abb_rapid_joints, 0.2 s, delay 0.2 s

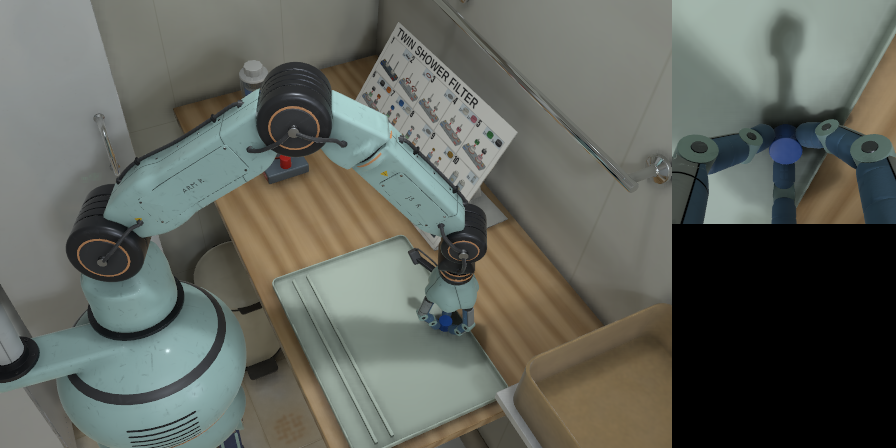R joints 108 49 91 11 43 -21, -203 -533 873, -1 -1 -100, -8 -100 1, 20, tips 0 -17 146, 17 9 146, -16 9 146. Torso joints 278. Base. Camera -811 -107 1950, 63 -22 -75, -32 -95 1
MoveAbsJ [108.2,49.1,90.7,10.5,42.7,-21.3], vmax, fine, tool0;
g_MoveTo 20.0;
Set_thumb [0.0,-16.7,146.2];
Set_index [16.6,9.4,145.8];
Set_middle [-15.7,9.1,146.3];
Set_torso [278.3];
Set_base [0.0,0.0,0.0];

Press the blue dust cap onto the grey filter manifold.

MoveAbsJ [108.3,48.4,90.8,10.4,43.3,-21.2], vmax, fine, tool0;
g_MoveTo 5.0;
Set_thumb [0.0,-11.0,144.1];
Set_index [10.4,5.4,142.8];
Set_middle [-8.5,5.0,143.0];
Set_base [0.2,0.0,0.0];
